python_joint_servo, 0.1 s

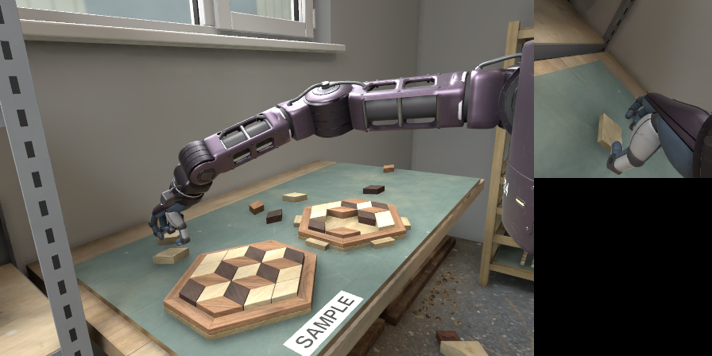R joints 90 12 -114 53 67 -52 70, 688 -81 49, 0 0 -100, 97 -24 0, 26, tips 13 13 91, 13 66 91, 5 37 62, -8 34 56, -18 33 50. Torso joints 588. Base. Camera 250 470 359, 35 -90 -26, -93 -35 -5
arm.servo_j([1.565, 0.217, -1.983, 0.929, 1.178, -0.914, 1.230])
arm.gripper.move(0.026)
arm.move_thumb(0.013, 0.013, 0.091)
arm.move_index(0.013, 0.066, 0.091)
arm.move_middle(0.005, 0.037, 0.062)
arm.move_ring(-0.008, 0.034, 0.056)
arm.move_little(-0.018, 0.033, 0.050)
torso.move(0.588)
base.move(0.000, 0.000, 0.000)

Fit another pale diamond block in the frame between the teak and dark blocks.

arm.servo_j([1.560, 0.215, -1.984, 0.928, 1.173, -0.911, 1.235])
arm.move_middle(0.005, 0.037, 0.063)
arm.move_ring(-0.008, 0.034, 0.055)
arm.move_little(-0.018, 0.033, 0.049)
